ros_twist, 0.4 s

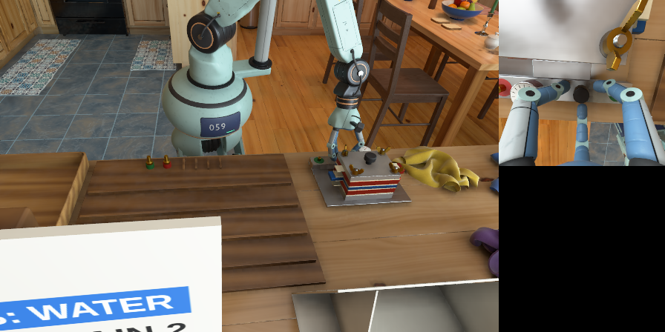R 374 280 51, 24 -7 -97, -65 -75 -11, 42, tips 0 -29 147, 25 14 147, -25 15 147. Base. Camera 1040 -329 681, -70 32 -63, 38 92 5

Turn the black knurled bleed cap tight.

twist: {linear: {x: 0.000, y: 0.000, z: 0.000}, angular: {x: 0.00, y: 0.00, z: 0.01}}
gripper: {position: 0.026}
thumb: {thumb_x: 0.000, thumb_y: 0.022, thumb_z: -0.001}
index: {index_x: -0.022, index_y: -0.011, index_z: 0.000}
middle: {middle_x: 0.020, middle_y: -0.013, middle_z: 0.002}
cmd_vel: {linear: {x: 0.000, y: 0.000}, angular: {z: 0.000}}
